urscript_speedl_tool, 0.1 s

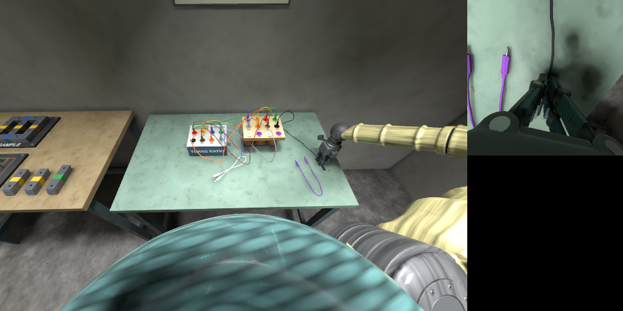R 491 793 561, 0 100 0, 98 0 17, 7. Base. Head -16 53. Camera 810, 0 80 60, 100 0 0

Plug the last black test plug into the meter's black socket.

speedl(in_tool([0.007, -0.011, -0.074, 0.00, 0.00, 0.00]), a=5)
rq_move(238)
set_base([0.000, 0.000, 0.00])
set_head([0.00, 0.00])
